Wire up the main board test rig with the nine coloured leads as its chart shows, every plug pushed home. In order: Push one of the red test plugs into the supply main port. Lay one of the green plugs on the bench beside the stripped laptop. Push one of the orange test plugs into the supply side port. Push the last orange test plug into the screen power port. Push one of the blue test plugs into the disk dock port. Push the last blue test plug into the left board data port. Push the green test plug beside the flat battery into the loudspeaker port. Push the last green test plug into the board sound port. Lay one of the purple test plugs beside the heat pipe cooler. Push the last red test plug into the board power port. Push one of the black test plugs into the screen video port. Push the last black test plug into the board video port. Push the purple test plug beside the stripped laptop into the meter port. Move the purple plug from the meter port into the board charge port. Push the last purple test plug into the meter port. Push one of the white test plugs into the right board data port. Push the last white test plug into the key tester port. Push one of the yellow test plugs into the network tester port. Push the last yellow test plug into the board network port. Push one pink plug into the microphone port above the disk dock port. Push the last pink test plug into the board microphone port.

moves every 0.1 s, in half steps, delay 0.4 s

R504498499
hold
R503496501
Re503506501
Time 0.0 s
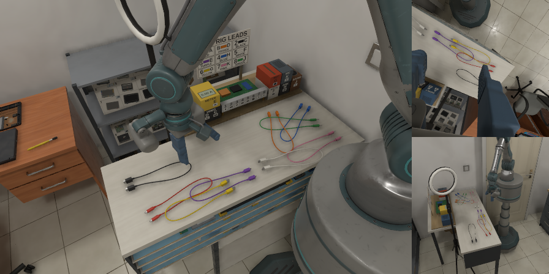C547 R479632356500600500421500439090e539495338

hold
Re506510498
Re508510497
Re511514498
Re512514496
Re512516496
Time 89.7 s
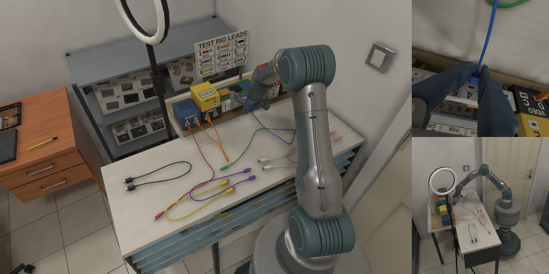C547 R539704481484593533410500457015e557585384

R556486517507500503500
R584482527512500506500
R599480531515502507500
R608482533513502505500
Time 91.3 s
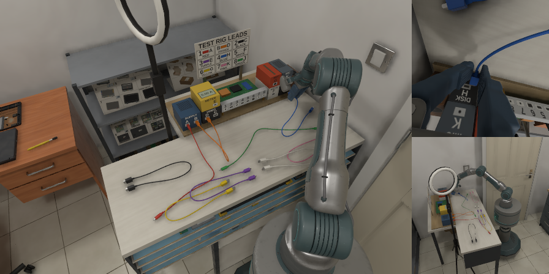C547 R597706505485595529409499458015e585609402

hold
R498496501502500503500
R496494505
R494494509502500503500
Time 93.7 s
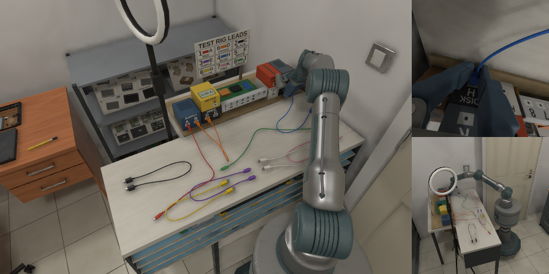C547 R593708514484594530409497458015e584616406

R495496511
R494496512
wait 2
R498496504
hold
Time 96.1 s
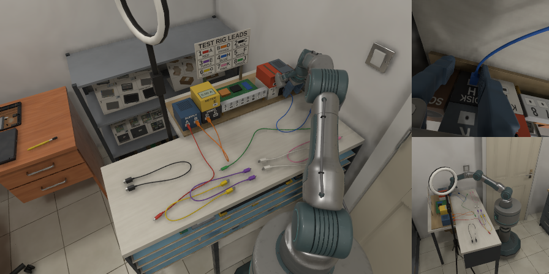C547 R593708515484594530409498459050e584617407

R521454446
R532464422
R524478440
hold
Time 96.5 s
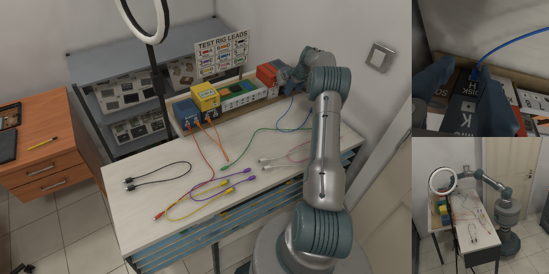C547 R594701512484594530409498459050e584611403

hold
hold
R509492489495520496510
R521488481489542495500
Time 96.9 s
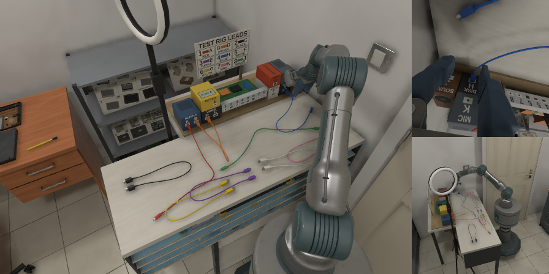C547 R599696502484594530409498459050e586601396

R527490476485558496500
R532496473482564495500
R532502473481568496500
R532510473480568499500
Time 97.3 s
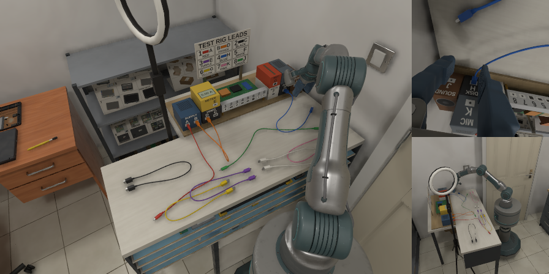C547 R601696500490595528404498473058e585600395

R530518472482564502500
R526522475483558504500
R520516479488546504500
R513514484491534504500
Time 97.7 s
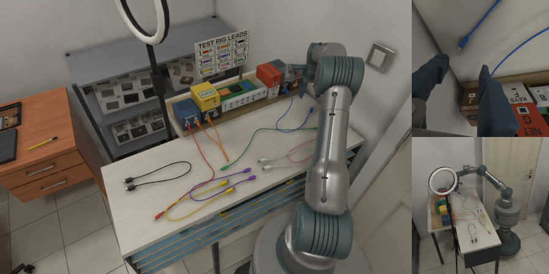C547 R608697495502599516402499521060e584602397

R505506489495518503500
hold
hold
R500510490505494497460
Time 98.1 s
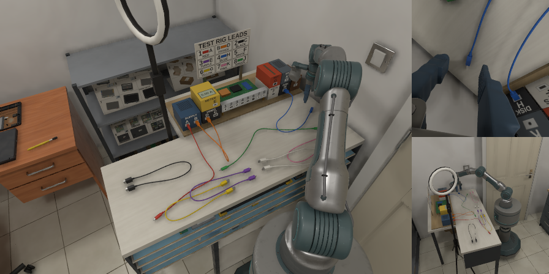C547 R613701491503600505416500554060e587607400

R503524483510492493460
R502526482511490495460
R501522484509492496500
R500522490505496497500
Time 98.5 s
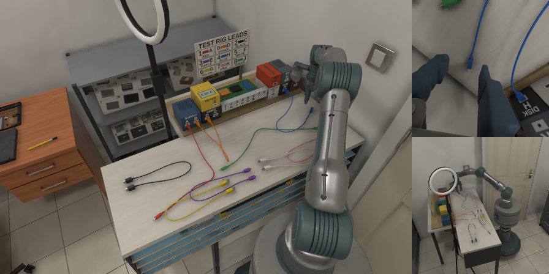C547 R613703491503600505416500555060e587607400

R498524494502498499460
R498522497
R501518497
R504506495503500505500
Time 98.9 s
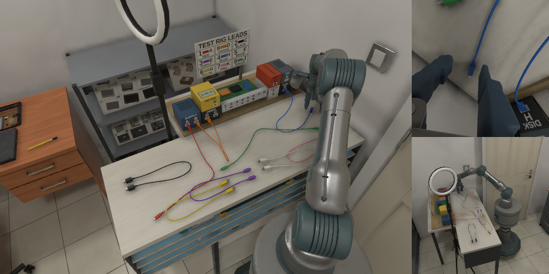C547 R614709488506599512414499550031e587603397

R505500494506500508500
R509500492506500513500
R510502490506500513500
R510506490506500508500
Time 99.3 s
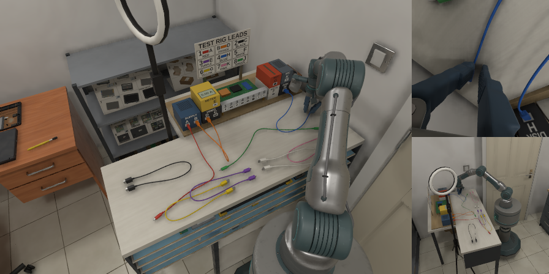C547 R614713488505599512413498550013e587604398

R509508492
R509510492
R508512490
R506512491506500513500
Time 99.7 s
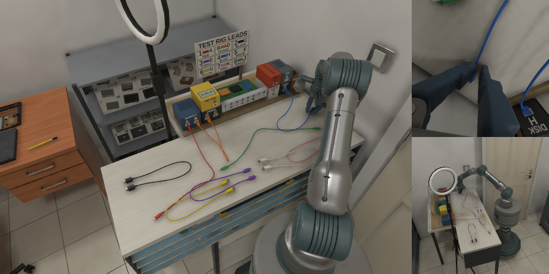C547 R616712486498599517414490549013e591603396

R506508491513500525500
R508510490509500520497
R506508491503500508508
R501508494
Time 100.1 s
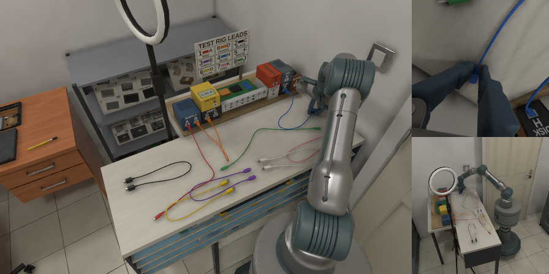C547 R618714486494598519414486549015e593603395

hold
hold
hold
R501508494499500498490
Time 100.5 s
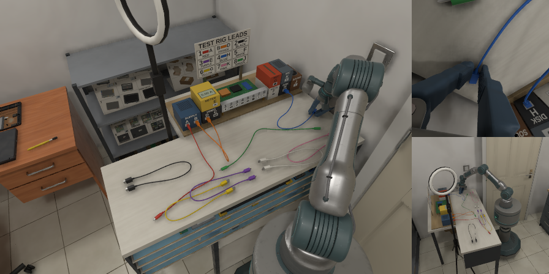C547 R618714485485596524416475548015e596603394

hold
hold
hold
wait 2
R501504494
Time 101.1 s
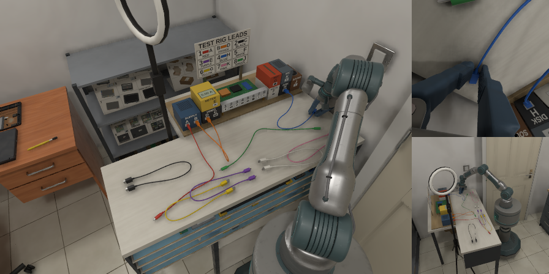C547 R618714485485596524416475548014e596603394

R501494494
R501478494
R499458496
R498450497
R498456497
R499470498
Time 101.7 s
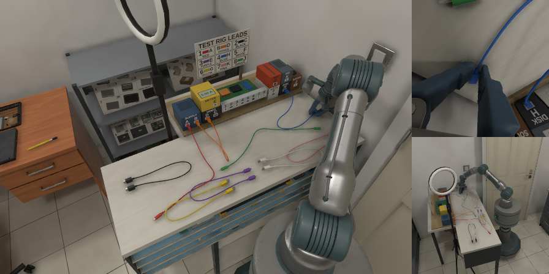C547 R619713485485596523416476548014e596602393

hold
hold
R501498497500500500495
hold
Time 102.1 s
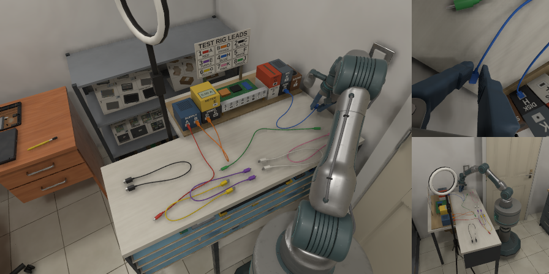C547 R619704485486596523416476548015e595599391

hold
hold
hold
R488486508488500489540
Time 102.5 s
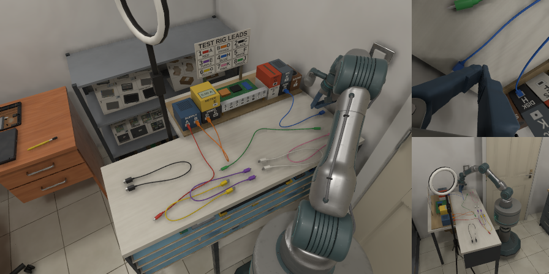C547 R619704485486596523416476548000e595599391

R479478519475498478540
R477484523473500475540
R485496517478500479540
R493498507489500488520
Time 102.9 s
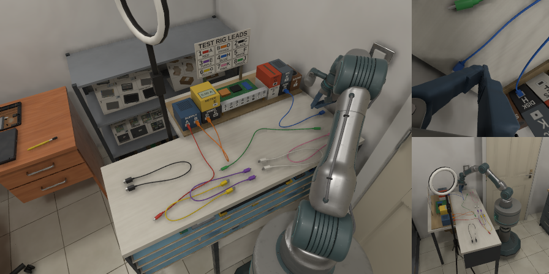C547 R618703485488597520415479549000e594599392

R497498499497500495500
hold
hold
hold
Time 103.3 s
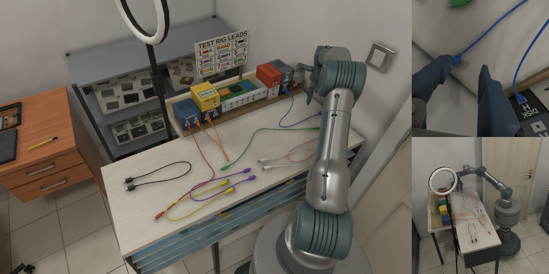C547 R615702490502600504414500550060e588606399

hold
R509502492506514505462
R520510486514528510500
R530514480521540512500
R531514478522546511500
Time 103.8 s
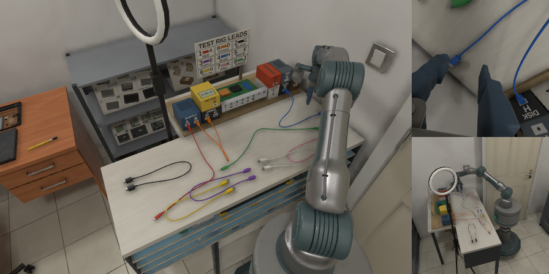C547 R615702489503600504414500550060e588606399

R533514477521546510500
R531512481520540508500
R524508486516532506500
R518506488512526504500
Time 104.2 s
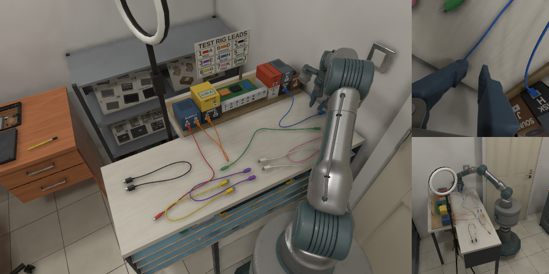C547 R620705486498599517431486571022e592601394

R509514496508514502500
R502520503
R499524506
R498518504
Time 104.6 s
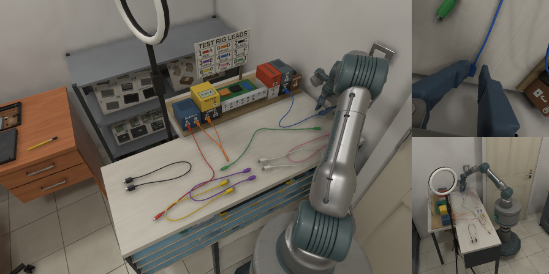C547 R626708484498596529451474583022e595597389

R498514501
R500508500
hold
hold
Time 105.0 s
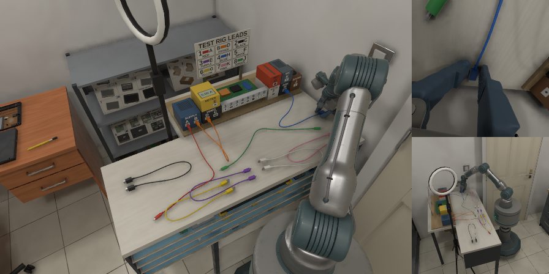C547 R627713485499595530453473584022e596599391

R498508501502500499479
hold
hold
hold
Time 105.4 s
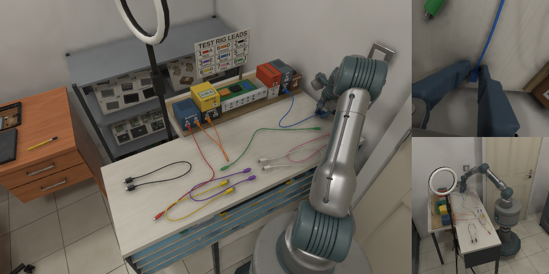C547 R627713485499596530453473584021e596600392

R498506501501500502500
hold
R497504499
R489498495
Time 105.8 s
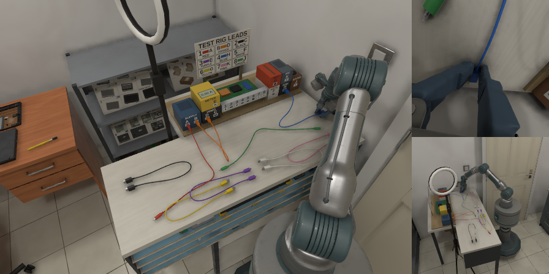C547 R627714485499595530453473584014e596600392

R479492490
R465486481
R460480477
R466472479
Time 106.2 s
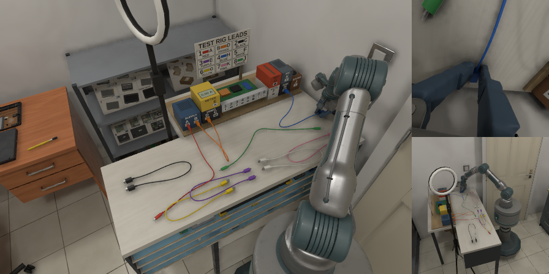C547 R626714485499595530453473584014e596600392

R478466486
R490460492
R495460496
R499470498
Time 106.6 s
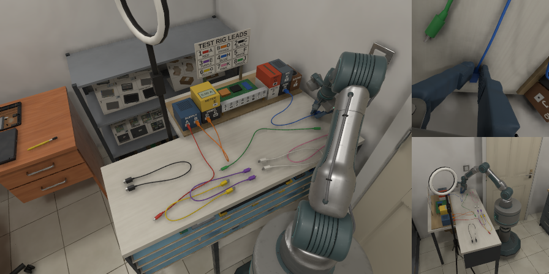C547 R619711481499595530453473584014e592594388

hold
hold
hold
R477482491500484500500
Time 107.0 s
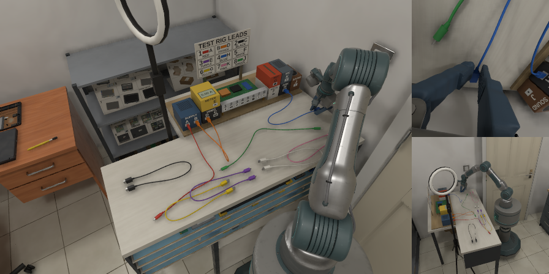C547 R618703481499595530453473584014e590591385

R452464487500464500500
R430448483500448500500
R419442481500438500500
R409446480498434501500
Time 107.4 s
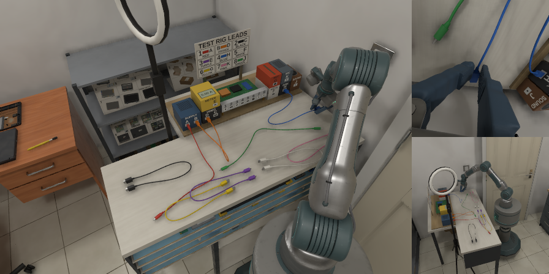C547 R616703480497595530449473582014e589590385

R400454479498432501500
R395468478498432501500
R390476478498434501500
R390484481501438502500
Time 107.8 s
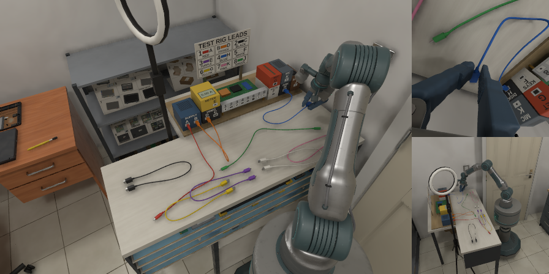C547 R600692477486595527420473553014e584584380

R389488484507442503500
R393490486519450504500
R398490493533458506500
R411492501541470510500
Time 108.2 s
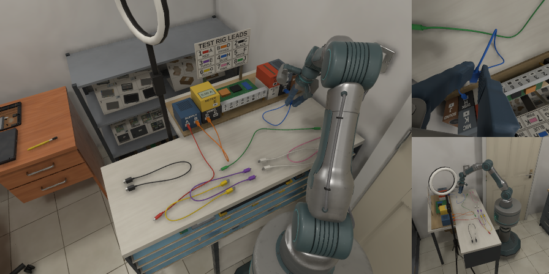C547 R580687473477596518405474515014e578581378

R425502508538478513500
R435526508505474504500
R441550506472466490500
R449564521460470484500
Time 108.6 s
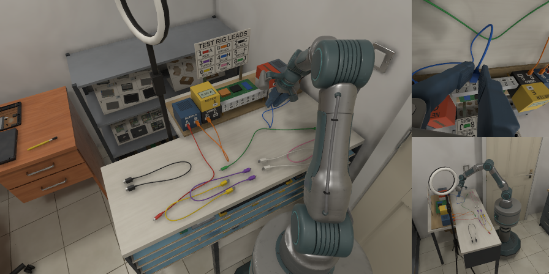C547 R558685471467591525406473477014e571578374

R458558531467478487500
R471540532483488492500
R480526528
R490510517
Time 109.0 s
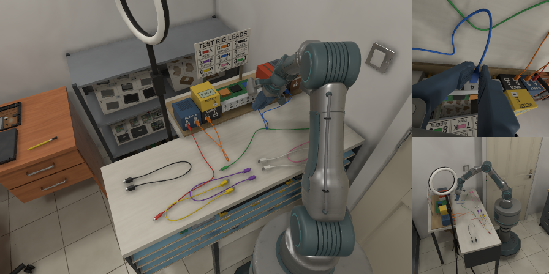C547 R543695475464593511414472458014e565586385

hold
hold
hold
hold
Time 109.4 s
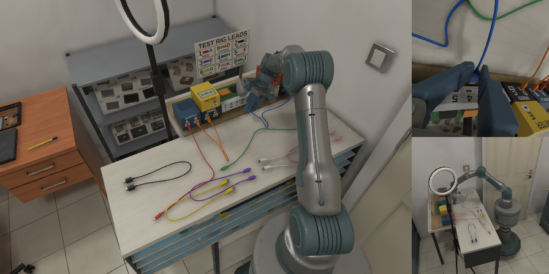C547 R539702480467595501415471456014e562596395

hold
hold
R496496508500502500500
R491492516499504498500
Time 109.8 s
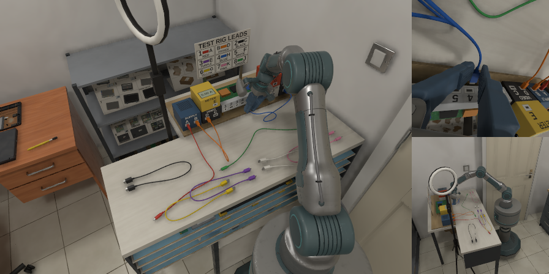C547 R539701481467594502415471456014e562596395

R491494516
R492496513
R492496510
R494496509
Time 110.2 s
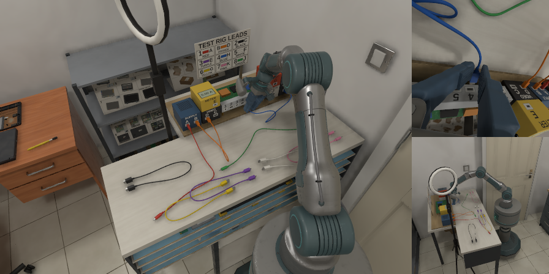C547 R538701482467595502414471457014e562596395

R495498506
R495498506
hold
hold
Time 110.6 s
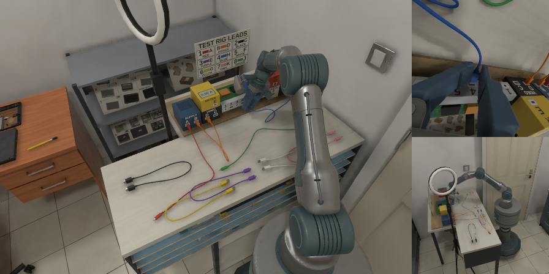C547 R537701485468595502414472458014e561599397

hold
R496496505497500507500
R495496506497498509500
R496498505503498498500
R496500508510500483500
